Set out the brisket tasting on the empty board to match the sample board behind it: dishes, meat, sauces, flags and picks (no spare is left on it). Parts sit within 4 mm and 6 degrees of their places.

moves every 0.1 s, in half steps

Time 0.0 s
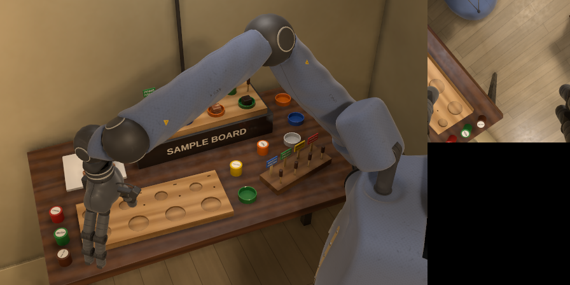C542 R434746454500600500465500406152t500408677i515590678m485590678e528664521

R503498499
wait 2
Re492498505
Re488494510
Re487490512
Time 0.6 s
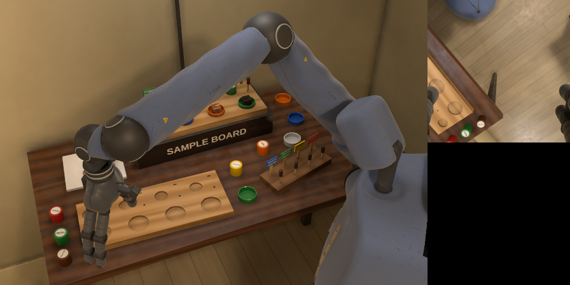C542 R434745454500600500465500406152t500408677i515590678m485590678e527663522

R502502501e484490513
Re484488515
Re484486515
Re481484516
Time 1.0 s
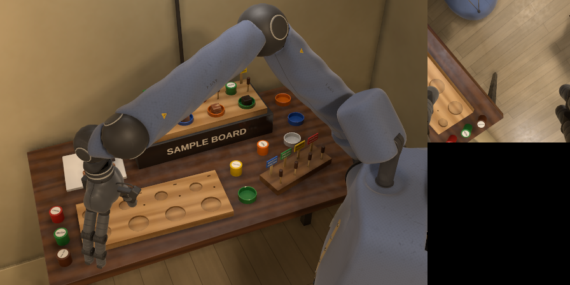C542 R434746454500600500465500406152t500408677i515590678m485590678e525659525

Re478484518
Re478482519
Re478480519
Re476480519
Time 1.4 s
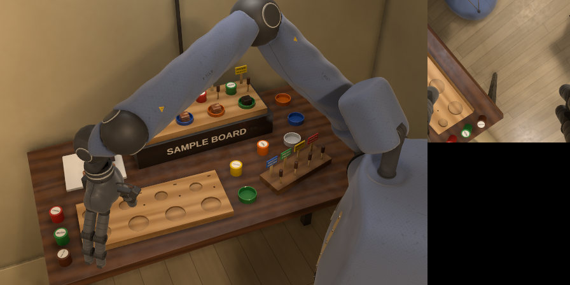C542 R434746454501600500465500406152t500408677i515590678m485590678e521655529

Re476480519
Re477480517
R501500498e477480515
Re477480515
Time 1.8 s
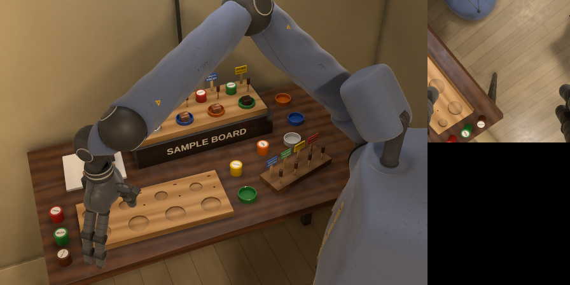C542 R434746454501600500465500406152t500408677i515590678m485590678e517650532

R503498499e477480515
Re477480515
Re478480513
Re478482513
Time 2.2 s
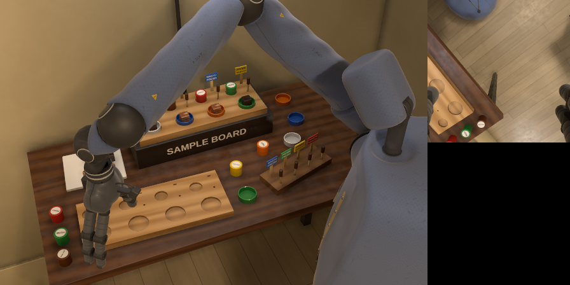C542 R434746454501600500465500406152t500408677i515590678m485590678e513645535

Re479482511
Re479482509
Re479482509
Re479482509
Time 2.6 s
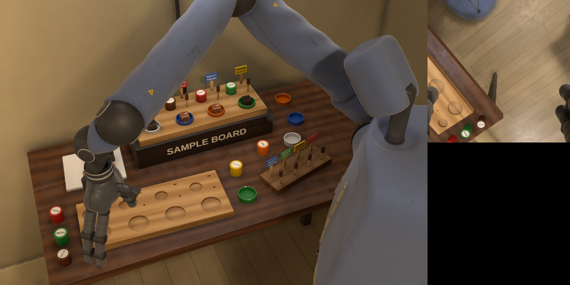C542 R434746454501600500465500406152t500408677i515590678m485590678e509640537

Re479482509
R503498499e480482507
Re481480506
R501496498e481484506
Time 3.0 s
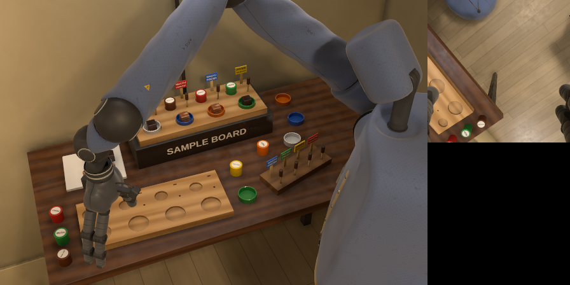C542 R434746454501600500465500406152t500408677i515590678m485590678e505635539

Re483488504
Re488492504
Re490494503
R503496499
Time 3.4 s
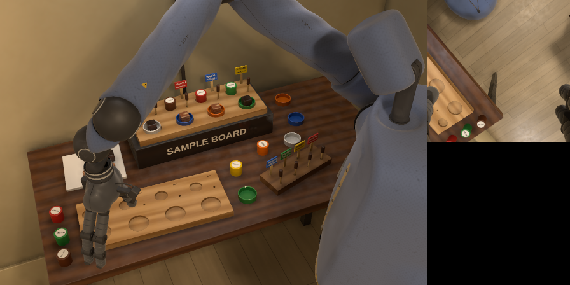C542 R434746454501600500465500406152t500408677i515590678m485590678e503633540

Re493496502
hold
hold
hold
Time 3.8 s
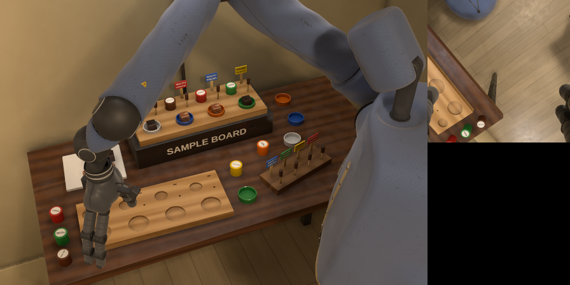C542 R434746454501600500465500406152t500408677i515590678m485590678e502632540

hold
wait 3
Re494500500
hold
Re491496501
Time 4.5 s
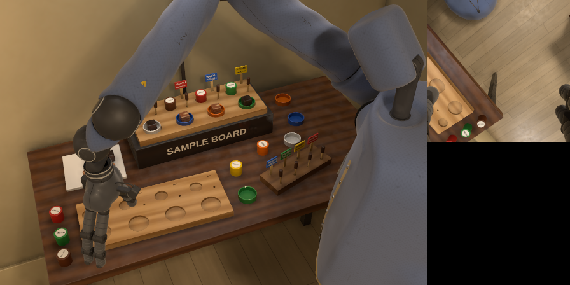C542 R434745454501600500465500406152t500408677i515590678m485590678e502631540

R503500499e489496500
Re489492502
Re487494501
Re487492501
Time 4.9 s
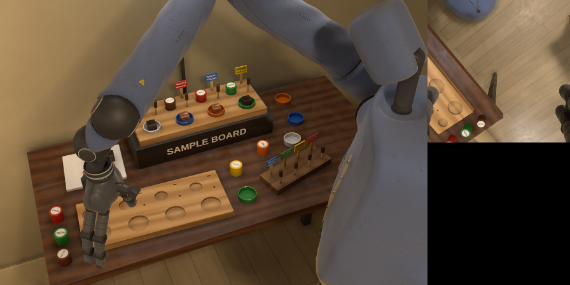C542 R434746454500600500465500406152t500408677i515590678m485590678e500629540

R503500499e484490503
Re484488503
Re484486503
Re482486502
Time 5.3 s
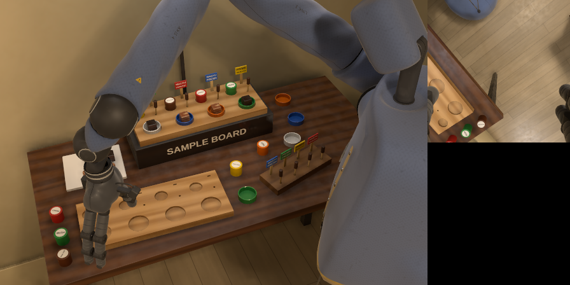C542 R434746454501600500465500406152t500408677i515590678m485590678e497626541

Re482486502
Re482486502
Re482486502
Re482486502
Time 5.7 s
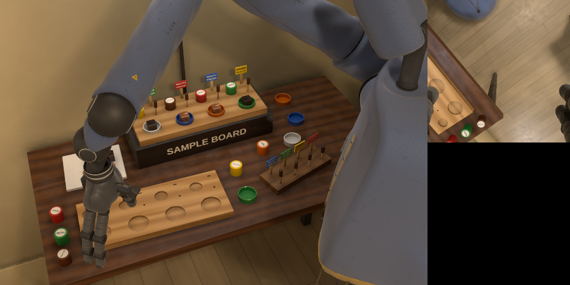C542 R434746454501600500465500406152t500408677i515590678m485590678e494622541

Re483488500
R501498498e483488500
Re483486500
Re483486500
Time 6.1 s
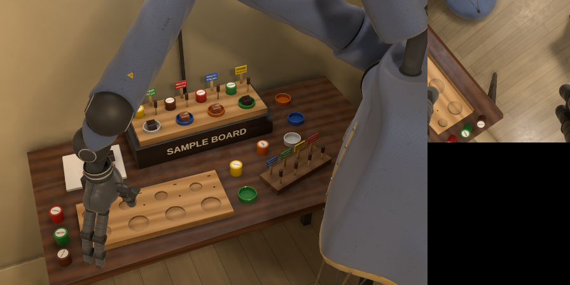C542 R434746454501600500465500406152t500408677i515590678m485590678e491618541

Re483486500
Re483486500
Re484484498
Re485486499
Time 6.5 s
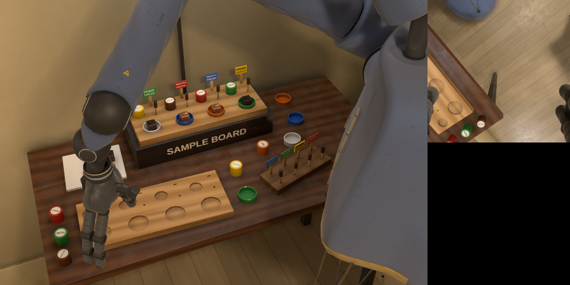C542 R434746454501600500465500406152t500408677i515590678m485590678e488614540

Re485488499
R502496501e485488499
Re485486499
Re486488497
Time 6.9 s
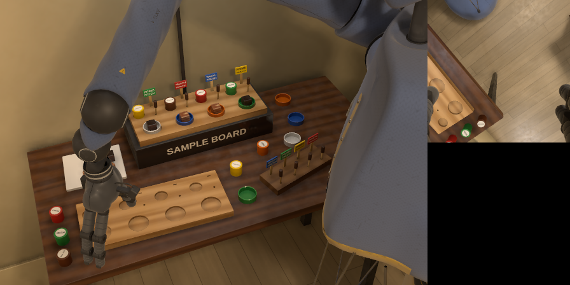C542 R434746454501600500465500406152t500408677i515590678m485590678e485611540

Re488492498
Re490494498
Re492496499
R503496499
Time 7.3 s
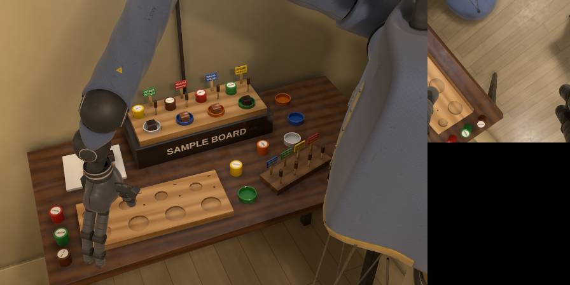C542 R434746454501600500465500406152t500408677i515590678m485590678e483608540

Re494498498
hold
R501494498
R503498499
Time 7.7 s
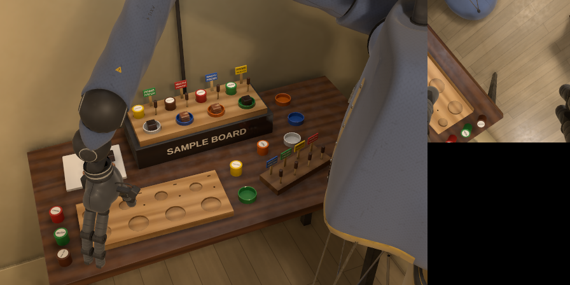C542 R434746454501600500465500406152t500408677i515590678m485590678e483608539

hold
hold
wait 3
R504498501 B500501500
R505498504 B500502500
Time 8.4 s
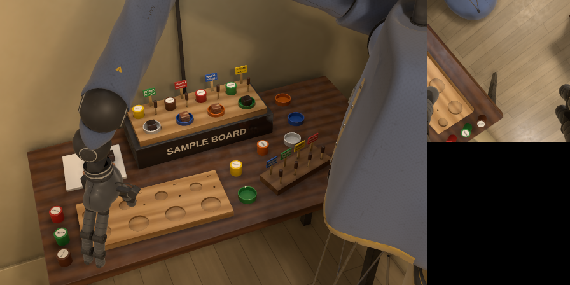C542 R434746454500600500465500406152t500408677i515590678m485590678e483607540

R505496504 B500503500
R504496506 B500504501
R506498507 B501504501
R506498507 B501504501
